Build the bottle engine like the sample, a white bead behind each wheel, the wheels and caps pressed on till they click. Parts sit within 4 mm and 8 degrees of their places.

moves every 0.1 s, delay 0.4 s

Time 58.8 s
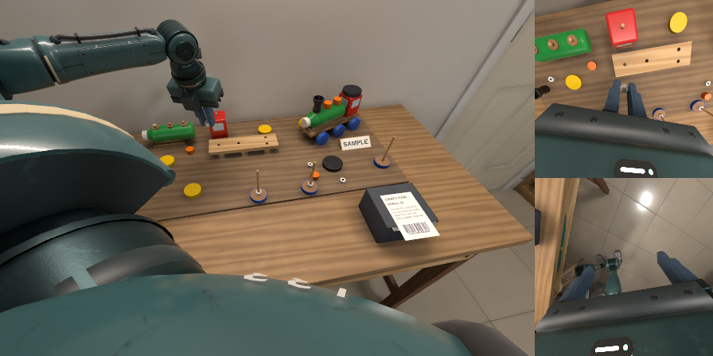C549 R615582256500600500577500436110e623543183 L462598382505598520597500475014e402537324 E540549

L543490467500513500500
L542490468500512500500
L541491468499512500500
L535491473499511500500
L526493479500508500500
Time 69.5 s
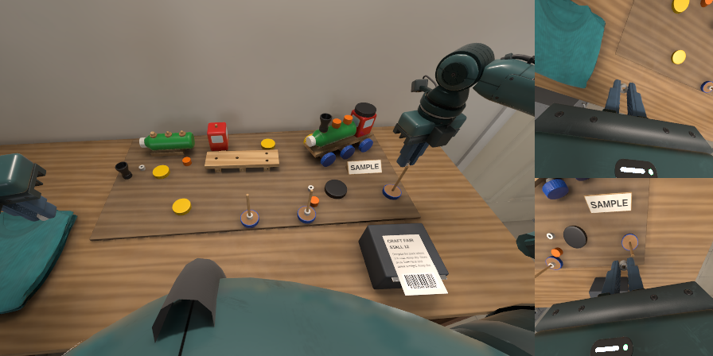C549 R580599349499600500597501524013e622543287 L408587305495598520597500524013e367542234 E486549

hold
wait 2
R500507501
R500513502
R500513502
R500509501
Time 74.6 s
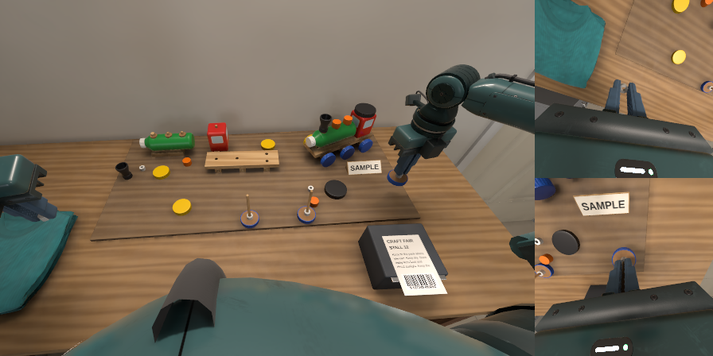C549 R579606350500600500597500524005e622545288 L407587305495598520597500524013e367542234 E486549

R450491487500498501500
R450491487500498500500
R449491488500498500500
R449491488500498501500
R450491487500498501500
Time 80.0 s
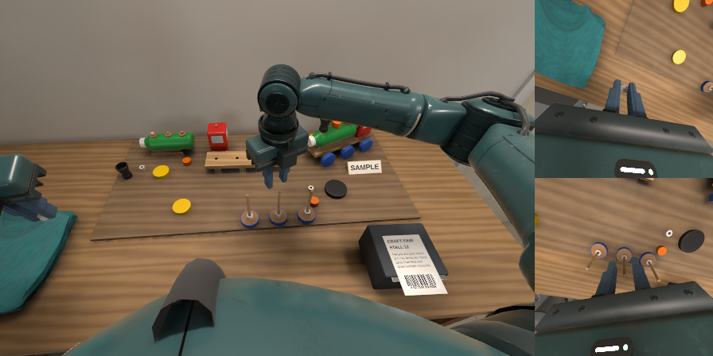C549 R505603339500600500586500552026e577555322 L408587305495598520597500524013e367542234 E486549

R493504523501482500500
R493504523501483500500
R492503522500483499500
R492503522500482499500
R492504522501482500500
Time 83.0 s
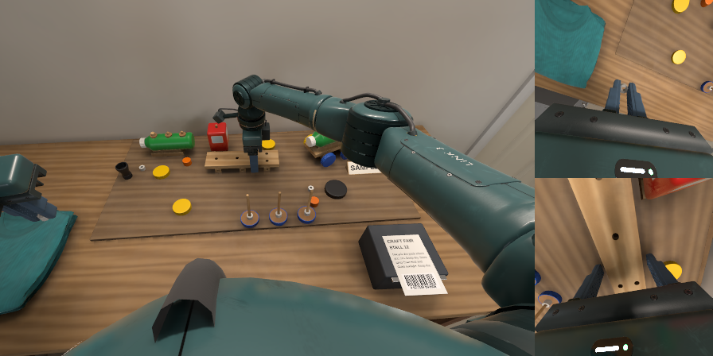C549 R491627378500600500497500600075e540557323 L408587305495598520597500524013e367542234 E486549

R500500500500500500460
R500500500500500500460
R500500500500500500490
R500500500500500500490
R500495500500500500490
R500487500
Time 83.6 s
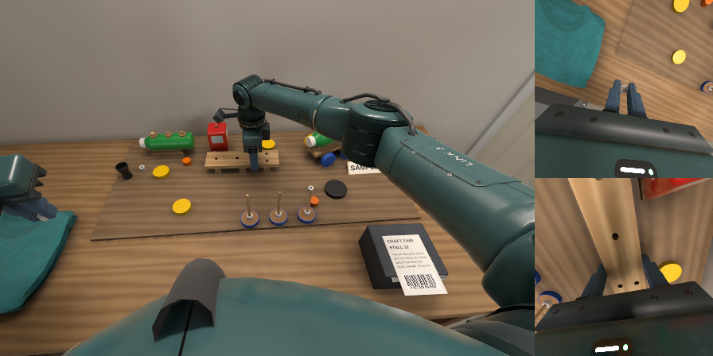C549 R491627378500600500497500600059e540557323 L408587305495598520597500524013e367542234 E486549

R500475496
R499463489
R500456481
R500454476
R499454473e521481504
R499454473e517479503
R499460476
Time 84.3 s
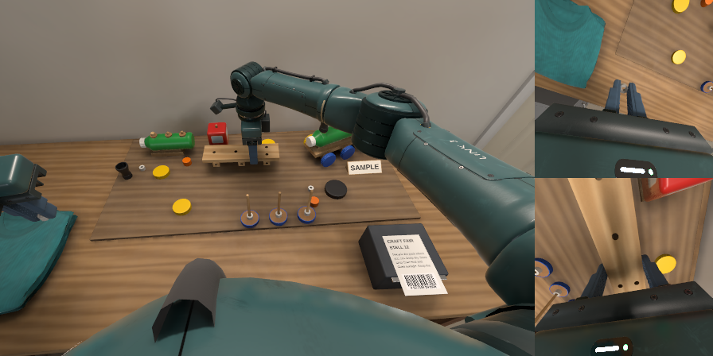C549 R491617376500600500496500600059e545554325 L408587305495598519597500524013e367542234 E486549

R499469482499501501500
R499481489
R500492495
R500498499
hold
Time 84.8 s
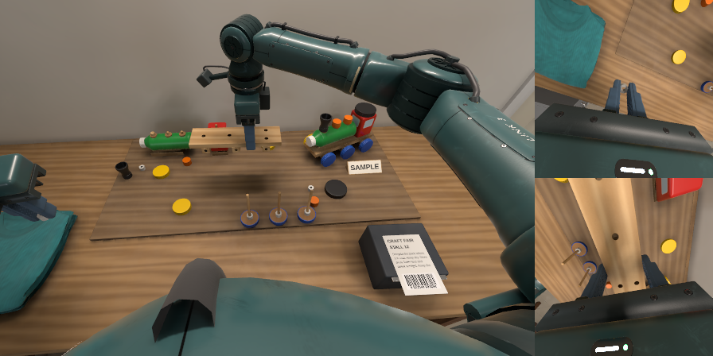C549 R491592363500600501496499600059e556544327 L407587305495598519597500524013e367542234 E486549

hold
B500498495
B501494482
B501488465
B501482450
B502479440
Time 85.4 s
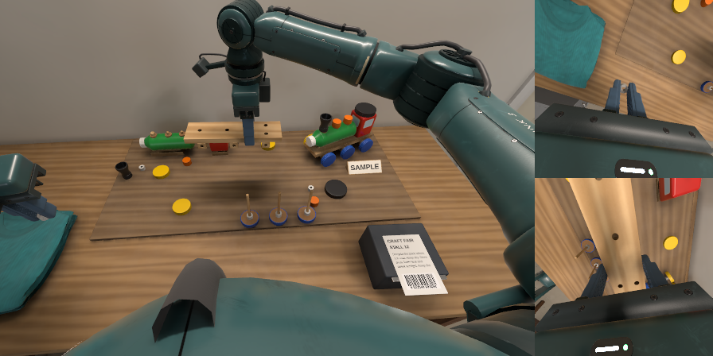C549 R491587360500600500497500600059e557542327 L408587305495598520597500524013e367542234 E486549

B502478437
B501481443
B501485456
B501491473
B500497490
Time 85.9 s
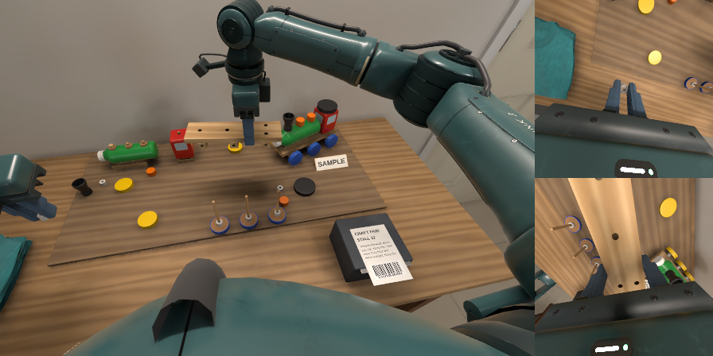C549 R491587360500600500497500600059e557542327 L408587305495598519597500524013e367542234 E486549

hold
hold
hold
hold
E504500
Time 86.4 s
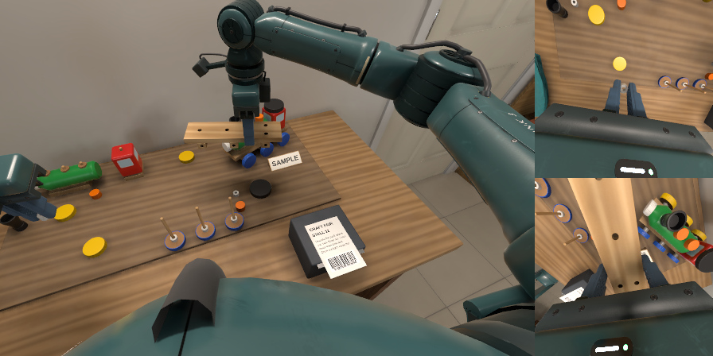C549 R490587360499600500497500600059e557542327 L407587305495598519597500524013e366542234 E486549

E524500
E552500
E578500
E585500
E569500
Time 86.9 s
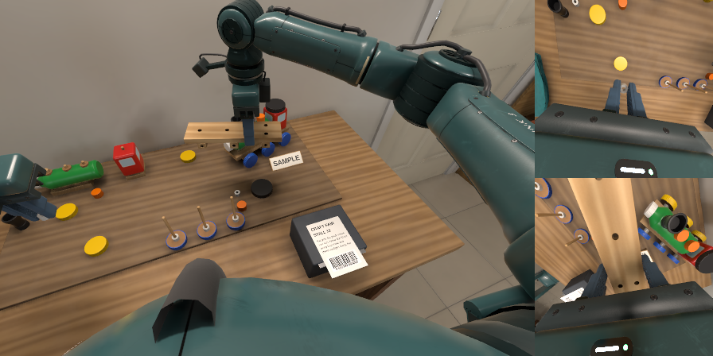C549 R491587360500600500497500600059e557542327 L408587306495598520597500524013e367542234 E487549

hold
hold
hold
hold
hold
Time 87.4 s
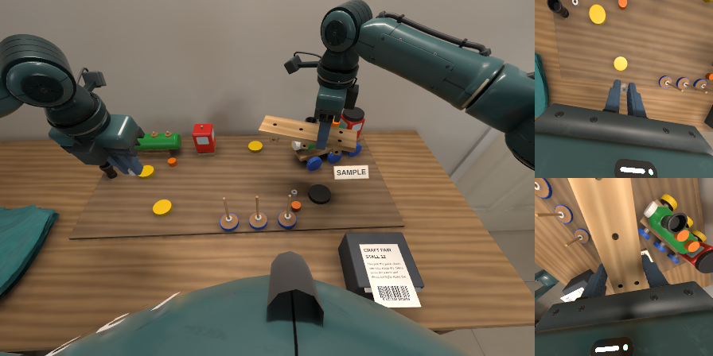C549 R535587355500600500532500595059e587542302 L439587333502598520599500489013e376542280 E507549

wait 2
R495498496
R491496493501500500500
R491497494507499499500
R493500497513498497500
R494502498516497497500
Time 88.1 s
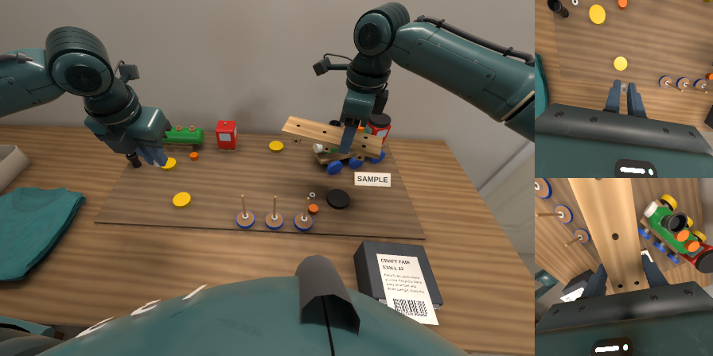C549 R543587353500600500538500593059e591542296 L445587336504598520598500483013e379542288 E510549

R494502499517496497500
R493502498517496496500
R492502497517497496500
R491503496517497497500
R490503495517497497500
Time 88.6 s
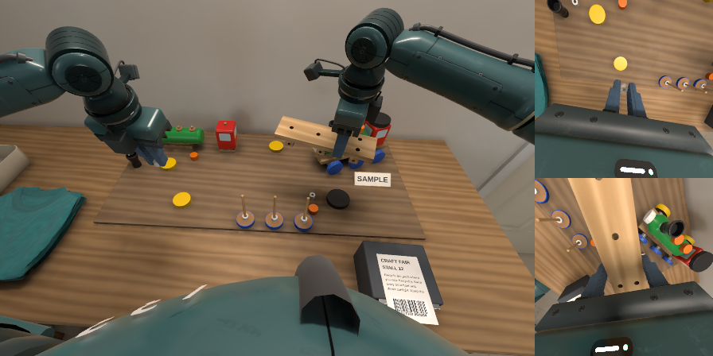C549 R539587350503599517535483592059e594542294 L445587337504598520598500483013e379542288 E510549

R490503494517497496500
R489502495517497496500
R489502495517497497500e497503501
R489502494517497497500
R489502493517497497500
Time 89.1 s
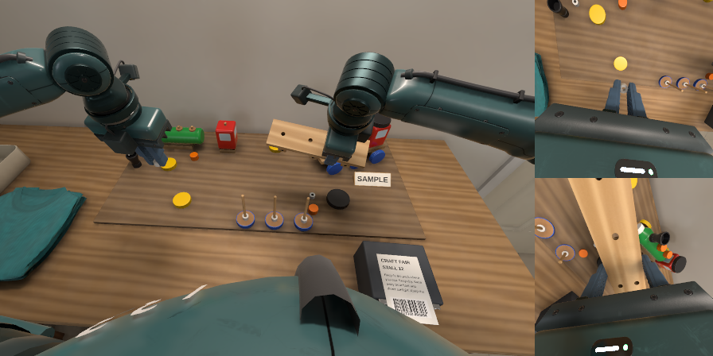C549 R535588349508588547527452583059e598545292 L445587337504598520598500483013e379542288 E510549

R489502493517497496500
R489501494517497496500
R488501493517497496500
R488501493518497496500
R489501493518496496500
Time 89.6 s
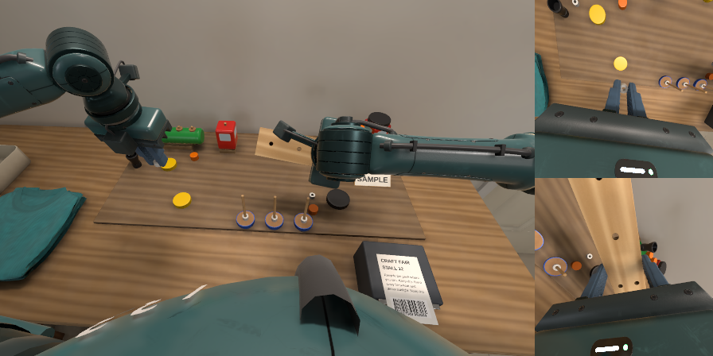C549 R529590346510567573519426565059e597548292 L445587337504598520598500483013e379542288 E510549

R490500493517497497500e487507505
R490499493517497497500
R491499494518497496500
R492499493517497496500
R491500490516497497500e487515500
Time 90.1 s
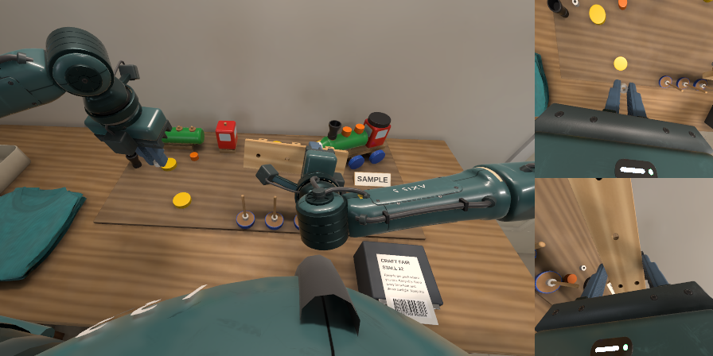C549 R523591342510539592509408538059e591554294 L445587336504598520598500483013e379542288 E510549

R489501487514498497500e489522497
R489504478508499498500e492530492
R490506472503499500500e495533488
R493507477e497527488
R497507486e498518491
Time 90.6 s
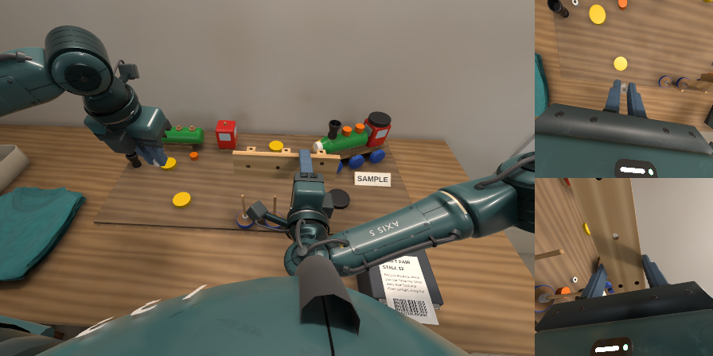C549 R518590338506508600502400508059e584559296 L445587337504598520598500483013e379542288 E510549

R499504495e499508496
hold
hold
R500500500
hold
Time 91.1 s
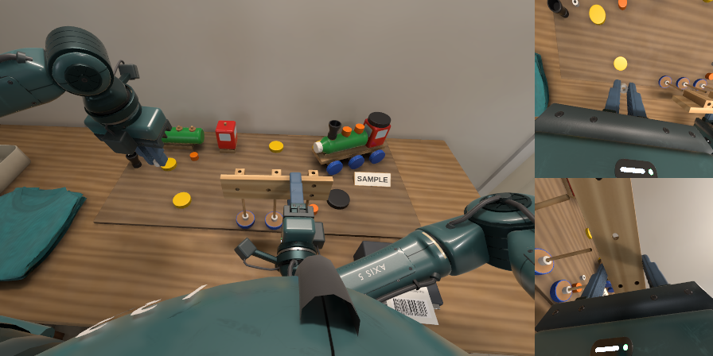C549 R514594327505500600500400500059e581573291 L445587337504598520598500483013e379542288 E510549

hold
hold
R500504500500502500500
R500507500500503500500e497511494
R499505500e499510494
R500502500
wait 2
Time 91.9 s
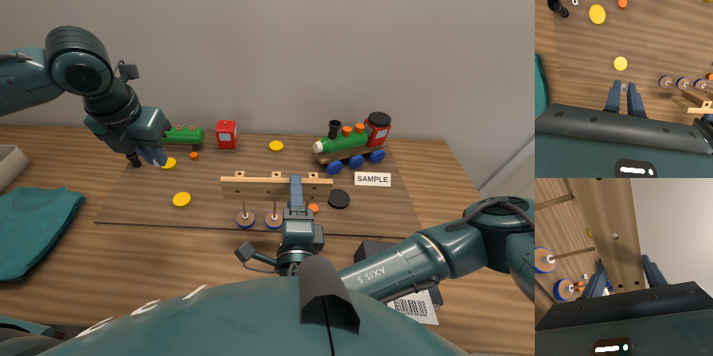C549 R514594327506500600500400500059e580574291 L445587337504598520598500483013e379542288 E510549

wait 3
R500500500
R500502500e501505496
R500504500e502508494
R500504500e502509493
R500503500500500501500e502509493
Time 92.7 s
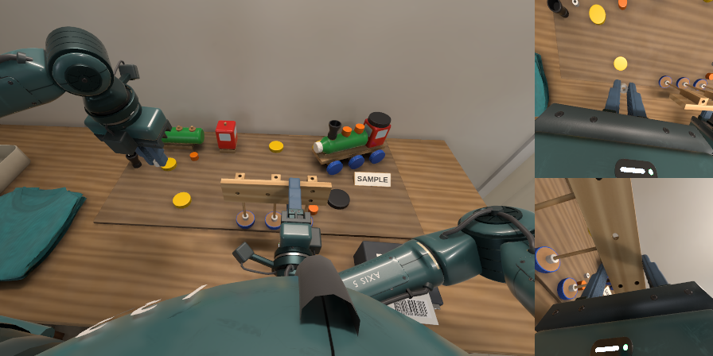C549 R514596327507500600500400500059e580577289 L445587336504598520598500483013e379542288 E510549

R500504500e502508493
R500503500e501506495
hold
hold
hold
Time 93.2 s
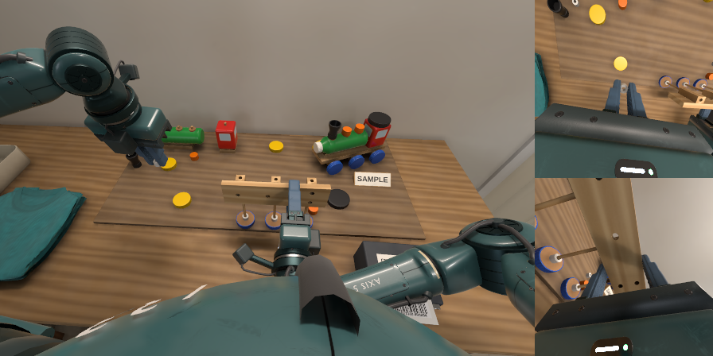C549 R514598327507501600501400501059e581580286 L445587336504598520598500483013e379542288 E510549

R500507500e501508493
R500515500e502516486
R500519500e502519483
R499520500500500500500e501518483
R499519500
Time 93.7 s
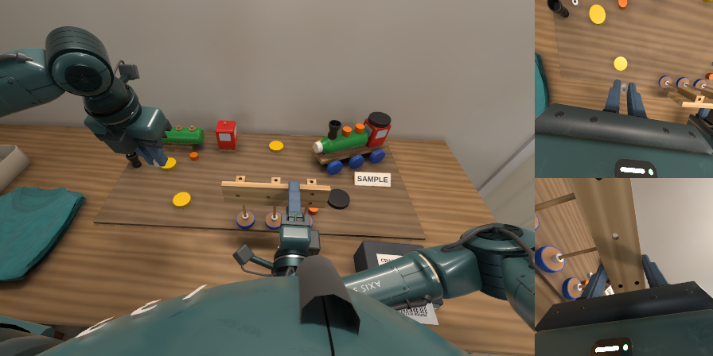C549 R514599327507500600501400500059e582582285 L445587336504598520598500483013e379542288 E510549

R500516500
R500510500
hold
R500500500
hold
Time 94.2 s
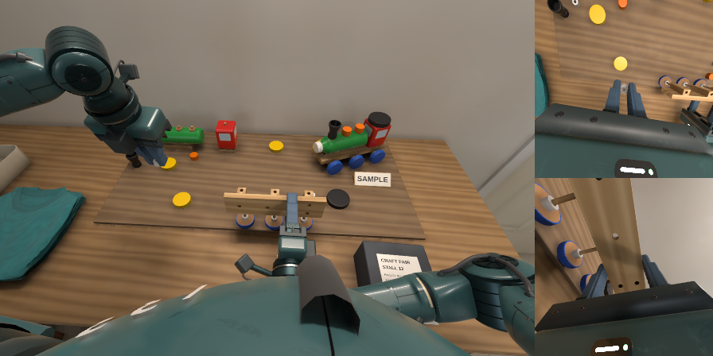C549 R514609327508500600500400500059e582590277 L445587337504598520598500483013e379542288 E510549

hold
Re496489512
R500500500e491478525
Re487474528
Re485474526
Re483473524
Re481473522
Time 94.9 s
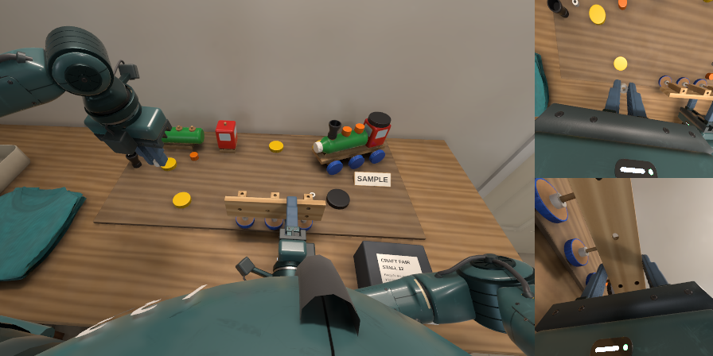C549 R514611327508501600501400501059e581589279 L445587337504598520598500483013e379542288 E510549

R501500500e481476518
Re489486510
hold
hold
hold
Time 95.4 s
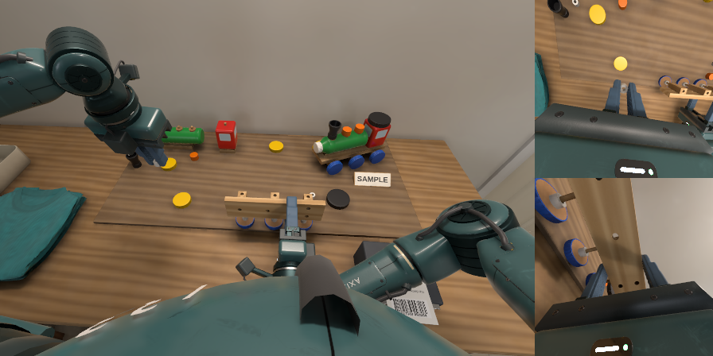C549 R514611327508500600501400500059e572575292 L445587337503598520598500483013e379542288 E510549

R500506501e503508495
R500512501e505515491
R500512500e505515491
R499509499e505512492
R499507500e504509493
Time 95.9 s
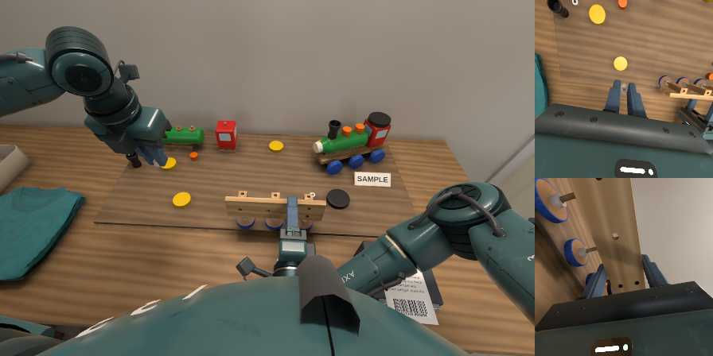C549 R514611327508500600501400500059e570572295 L445587337504598520598500483013e379542288 E510549

R500506500e503508494
hold
hold
hold
R500500500
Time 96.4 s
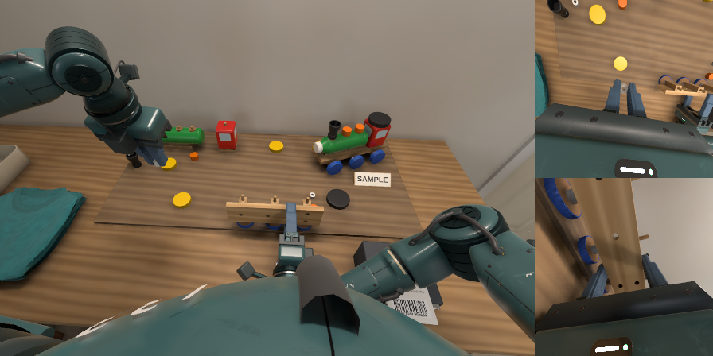C549 R514617327508500600501400500059e572579290 L445587337504598520598500483013e379542288 E510549

L501500500
L508502499
L518504498
L530506496
L539508495
L544510494
L547510494
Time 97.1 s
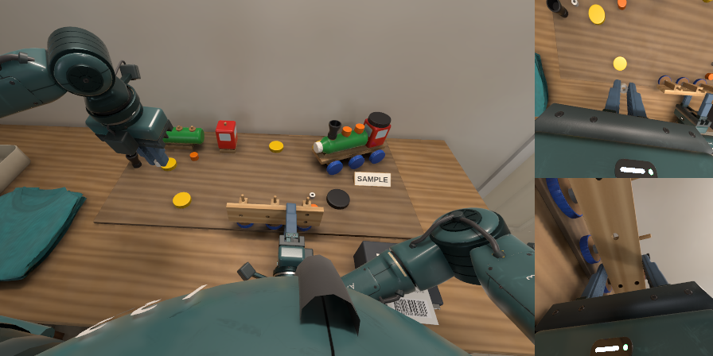C549 R514617327508501600501400500059e572579290 L447587336504598520598500483013e380542289 E510549

L549510494
L548510494e541506529
L548510493
L548510494
L546510494
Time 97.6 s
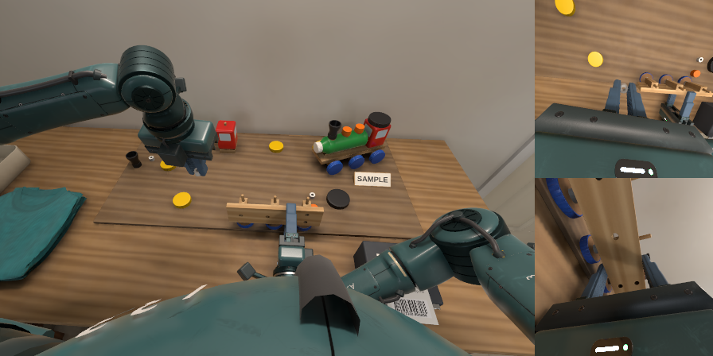C549 R514617327508501600500400500059e572579290 L468592334503598520598500483013e394547304 E510549

L543509494
L535507495
L523505497
L512502499
hold
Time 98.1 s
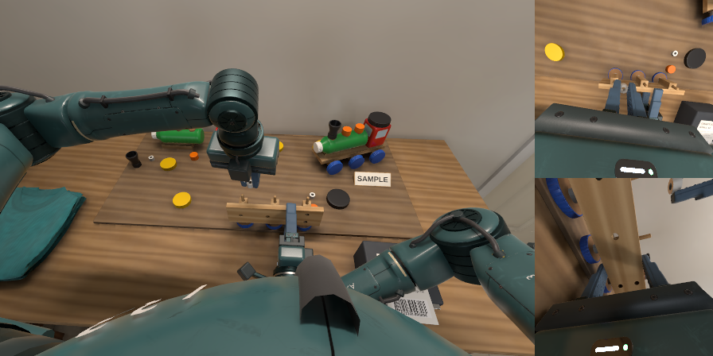C549 R514617327508501600500400500059e572579290 L494597330503598520599501483013e417551317 E510549

L500500500
hold
hold
L500500500499500500500
hold
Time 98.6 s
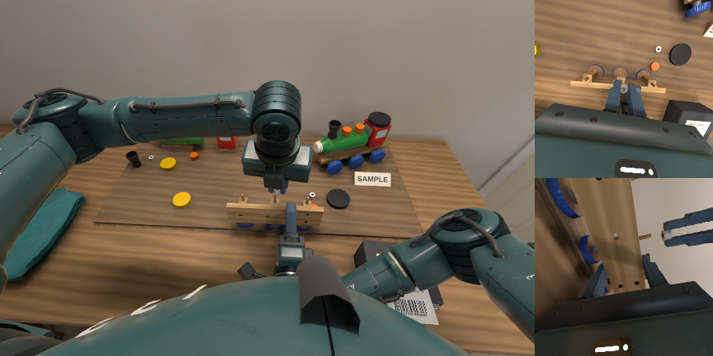C549 R514617327508501600501400500059e572579290 L505600329503598520598500483013e429553320 E510549

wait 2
L499501500
L498503500
L498505501
L498506501
L498506501
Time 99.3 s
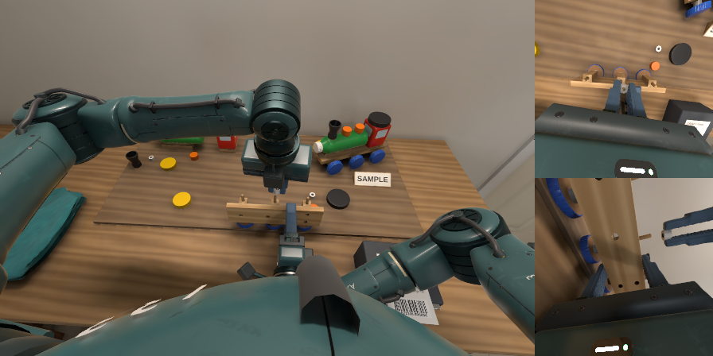C549 R514617327508501600501400500059e572579290 L505600329503598519598500483013e428554320 E510549

L499505501
L500505501
L500506501
L500506500
L500505500
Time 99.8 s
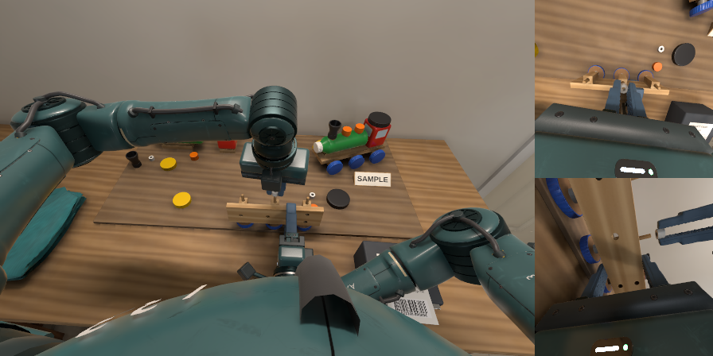C549 R514617327508501600501400500059e572579290 L504602329503598519598500483013e427555320 E510549

L500505500
L500506500
L500506500
L500506500
L500506500
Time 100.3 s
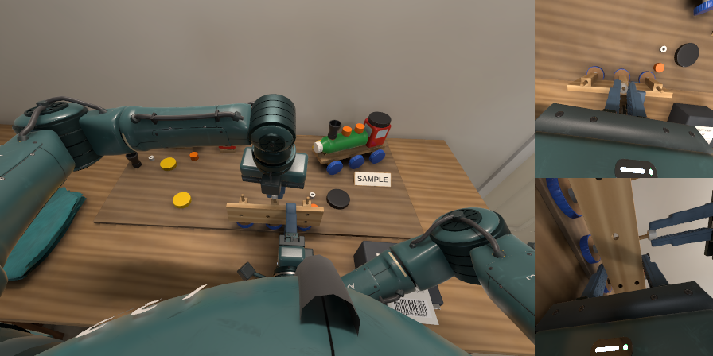C549 R514617327508501600501400500059e572579290 L504605330503598519598500483013e427556319 E510549

L500506500e500499500
L500504500
hold
hold
L500501500500500500510
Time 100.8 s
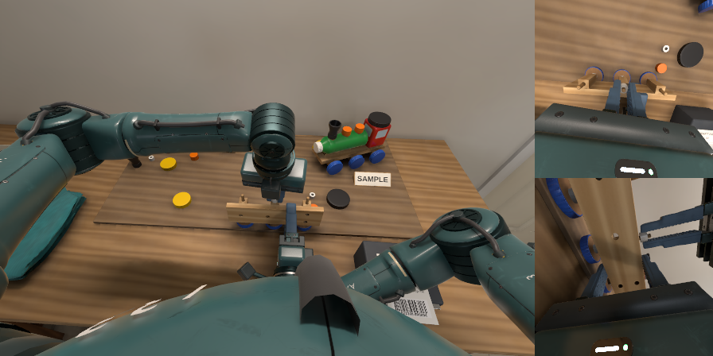C549 R514617327508501600501400500059e572579290 L504608330503598519598500483013e427558319 E510549

L500501500500500500508
hold
hold
L500496500
L500490500
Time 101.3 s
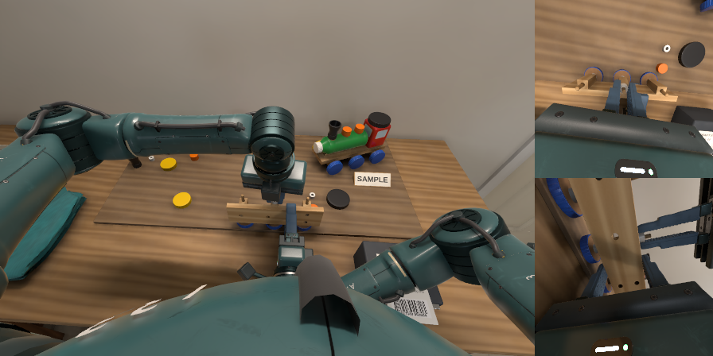C549 R514617327508500600500400500059e572579290 L504609330503598519598500483017e427557319 E510549

L504485502
L510483507498500500500
L518493513496500501500
L527509518494500501500
L531521521493500501500
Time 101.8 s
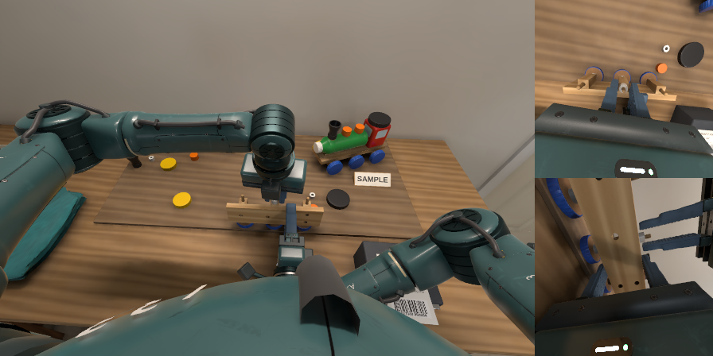C549 R514617327508501600501400500059e572579290 L504608330503598519598500483021e427557319 E510549

L532524522493500501500
L531524522493501501500
L530523522494501501500
L525521517495500501500
L516518511
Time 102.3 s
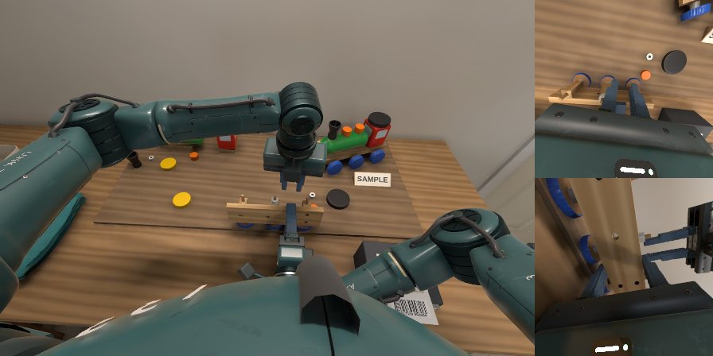C549 R514617327508501600501400501059e572579290 L515608337502599511599500483021e439557321 E510549

L507513505499500500500
L502506502
hold
hold
hold
